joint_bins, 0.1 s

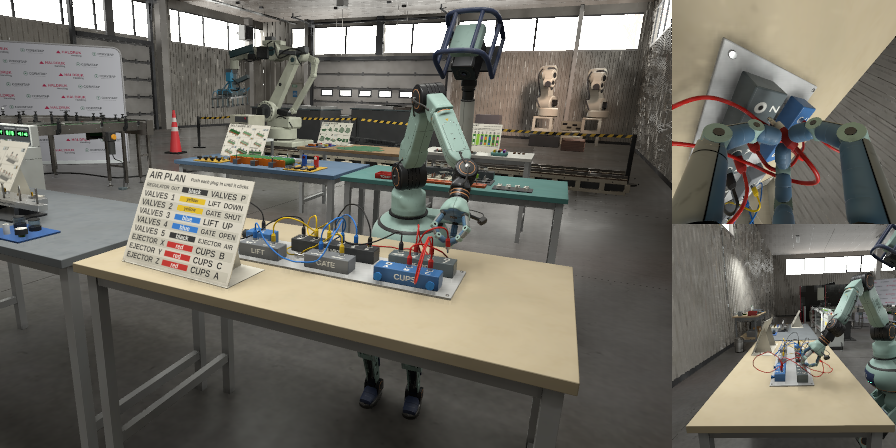R joints -39 21 109 -80 30 105, 507 283 103, 66 -1 -75, 75 0 66, 12, tips 0 -12 131, 13 7 133, -13 6 133. Torso joints 218. Base. Camera 1882 532 510, -88 -39 -25, -41 91 3

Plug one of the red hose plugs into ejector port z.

128 129 128 126 129 130 0 128 128 128 128 128 128 128 128 128 128 128 128 128
